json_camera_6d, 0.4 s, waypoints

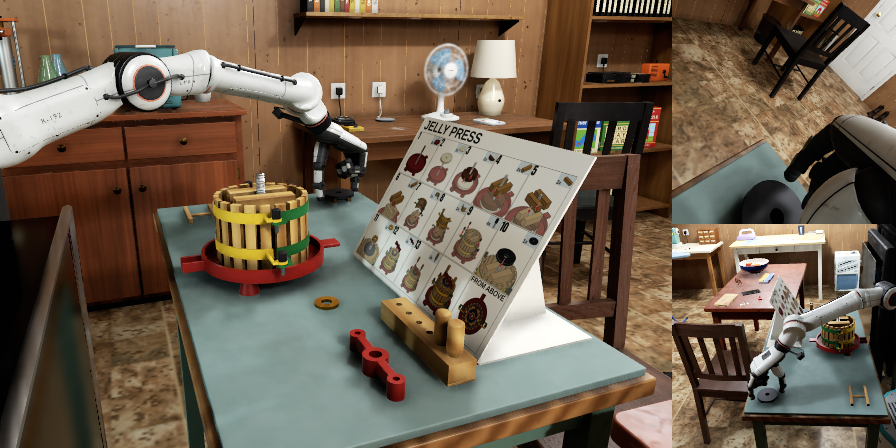R 6 -93 1481, 2 95 32, 73 -23 64, 68, tips 21 5 177, 21 127 178, 9 62 105, -14 57 94, -30 55 84. Base. Camera 414, 0 -95 -31
{"arm": {"position": [0.006, -0.093, 1.481], "rotation": [-0.678, -0.224, 0.700, 0.735, -0.227, 0.639], "gripper": 0.068, "thumb": [0.021, 0.005, 0.177], "index": [0.021, 0.127, 0.178], "middle": [0.009, 0.062, 0.105], "ring": [-0.014, 0.057, 0.094], "little": [-0.030, 0.055, 0.084]}, "base": [0.000, 0.000, 0.000]}

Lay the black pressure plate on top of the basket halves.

{"arm": {"position": [0.006, -0.087, 1.482], "rotation": [-0.678, -0.224, 0.700, 0.735, -0.227, 0.639], "gripper": 0.068, "thumb": [0.022, 0.006, 0.176], "index": [0.021, 0.127, 0.178], "middle": [0.009, 0.062, 0.105], "ring": [-0.014, 0.057, 0.094], "little": [-0.030, 0.055, 0.084]}, "base": [0.000, 0.000, 0.000]}
